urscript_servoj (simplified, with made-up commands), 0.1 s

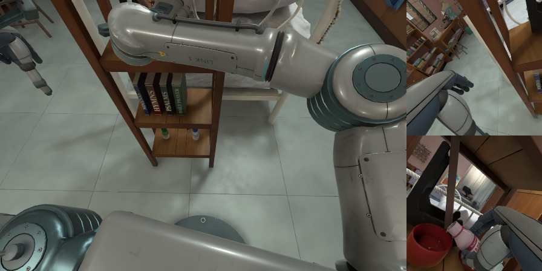R joints 115 -9 84 77 12 102 -113, 583 216 886, 58 6 -81, 82 -11 57, 31, tips 17 22 122, 24 69 122, 10 67 127, -8 28 65, -17 31 57. L joints 96 106 124 128 26 138 -171, 352 450 880, 0 0 -100, -65 -76 0, 93, tips 15 10 122, 21 -103 119, 4 -105 123, -13 -106 119, -28 -102 98. Torso joints 522. Camera 116 16 1162, 50 12 -86, 24 -97 0
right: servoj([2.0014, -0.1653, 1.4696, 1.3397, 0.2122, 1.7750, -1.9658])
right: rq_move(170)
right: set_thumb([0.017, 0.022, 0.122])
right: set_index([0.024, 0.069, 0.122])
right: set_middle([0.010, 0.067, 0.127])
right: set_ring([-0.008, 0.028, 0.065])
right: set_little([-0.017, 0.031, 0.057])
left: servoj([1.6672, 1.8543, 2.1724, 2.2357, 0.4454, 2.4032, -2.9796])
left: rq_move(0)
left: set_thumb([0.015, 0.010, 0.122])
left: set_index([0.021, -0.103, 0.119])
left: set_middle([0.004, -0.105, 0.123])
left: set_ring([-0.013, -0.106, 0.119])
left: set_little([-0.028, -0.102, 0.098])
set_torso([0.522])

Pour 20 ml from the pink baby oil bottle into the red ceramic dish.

right: rq_move(210)
right: set_thumb([0.017, 0.047, 0.115])
right: set_index([0.023, 0.067, 0.122])
right: set_middle([0.006, 0.043, 0.117])
right: set_ring([-0.008, 0.028, 0.063])
right: set_little([-0.016, 0.031, 0.057])
